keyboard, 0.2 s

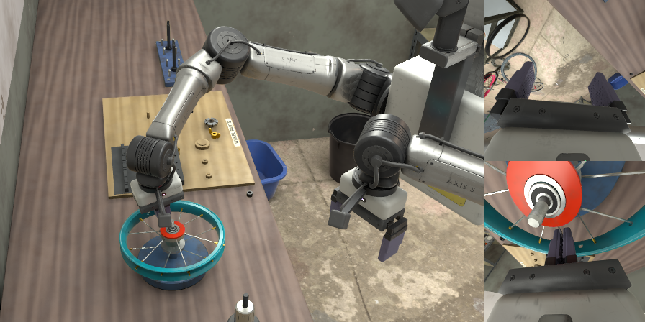R -130 894 1006, 9 98 15, -90 14 -42, 2. L 230 690 748, 0 100 0, -64 0 77, 94. Base. Camera 1830, 3 60 80, 100 -5 0

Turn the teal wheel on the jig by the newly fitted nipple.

R> d6 w2 i1 e4 l2 x2
